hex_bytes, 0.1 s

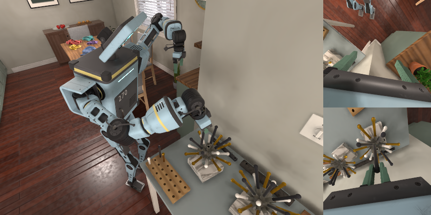R 164 575 523, 34 93 14, -33 -2 94, 16. L 87 525 1057, 0 100 0, 39 0 92, 110. Base. Camera 1742, -4 64 77, 100 6 0

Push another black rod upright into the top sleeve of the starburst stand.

79981189781F7FB803FFF800800800800800800000800800800
